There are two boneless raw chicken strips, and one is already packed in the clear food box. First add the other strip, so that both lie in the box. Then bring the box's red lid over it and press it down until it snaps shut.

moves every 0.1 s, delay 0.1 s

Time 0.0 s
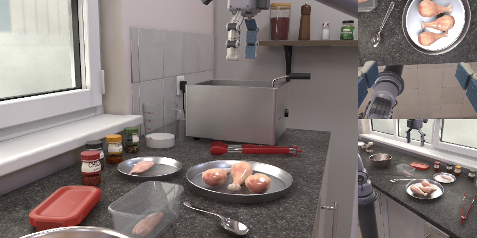C511 R532506452498600503545498589106

hold
R499500500500497500500
R498500501501493499500
R497500503502487498500
R495501505502480497497
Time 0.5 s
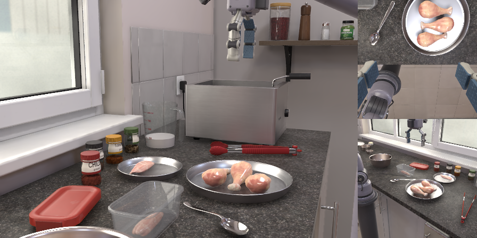C511 R531506452498600504539497592106

R493502506502472495500
R491502508503466494500
R489503509504461493500
R487505511503458492497
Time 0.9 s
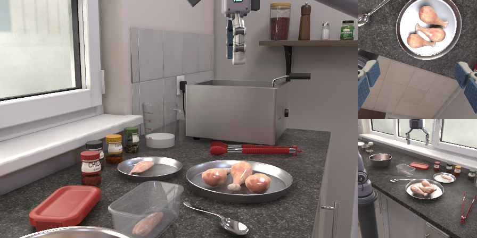C511 R528507455503600509495492600103

R487506511502458491500
R487507511502458491500
R487508511502458490500
R486508512501458489497
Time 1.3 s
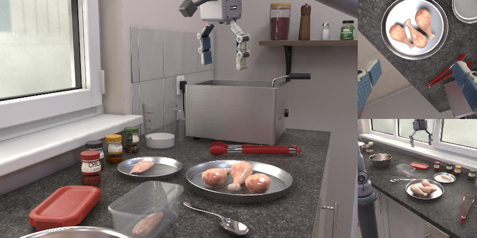C511 R522510460509598517436493576100

R485509512501458489500
R485510512500459488500
R485510512500460487500
R485511512500459486500
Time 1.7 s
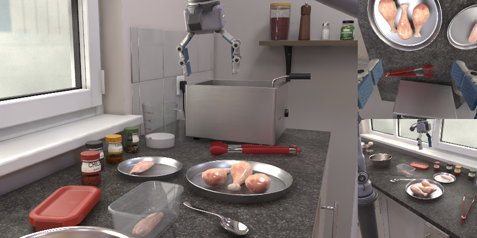C511 R516514466514596525403508524097

R485512512500460485500
R484513512499461485496
R483514512498461484500
R483514512498461483496
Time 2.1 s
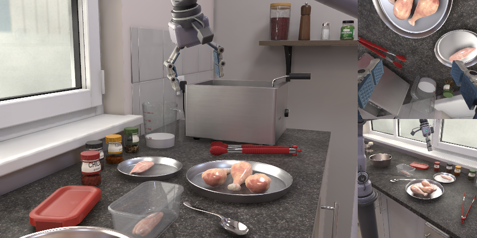C511 R509519471518592534411530466093

R483514512498462482500
R483515512498463482500
R483516512498463481500
R483517512498463480497
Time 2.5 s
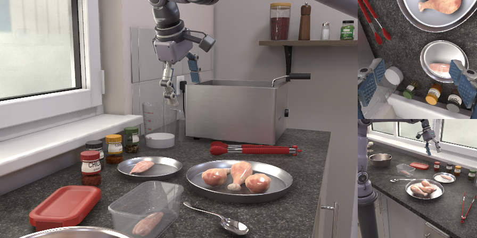C511 R501526476521588542453547425091

R482518512497464479500
R481518511497465478500
R482518511497466478500
R481519511497466477497
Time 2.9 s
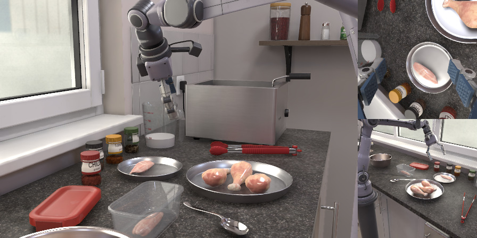C511 R493533481524582551514549414088

R481520512496466476500
R481521511496467475500
R481521511496468475500
R480521511496468474497
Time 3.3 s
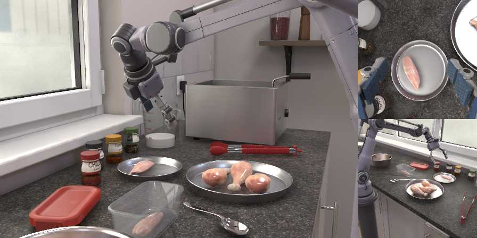C511 R485542486525576559568529433085

R480523509497473477500
R480524507498480483500
R482523504499487490500
R484521502499494496500
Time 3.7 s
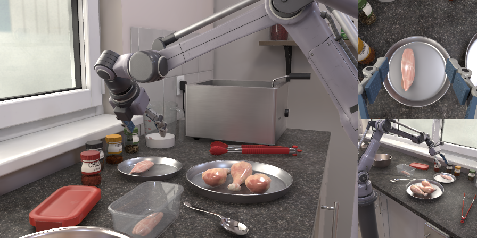C511 R477553490525571566593502462082

R488517501
R492512501500499500497
R496507500
hold
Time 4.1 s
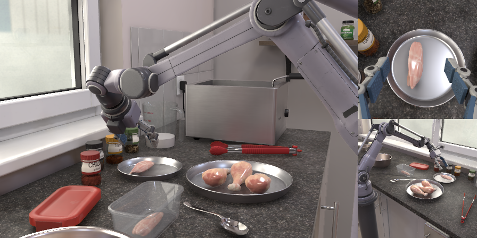C511 R472559490525571567594500466079

hold
R500500500
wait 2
R500505503
R501512506
R502519509500501500500
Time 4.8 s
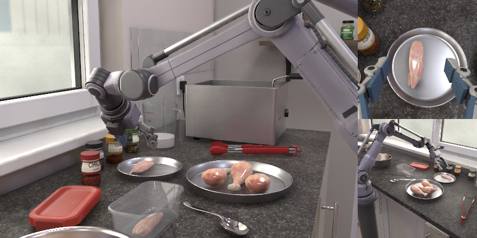C511 R472560491524571566594500466079

R503523511500501500497
R503524509
R502522506500500500475
R501518504
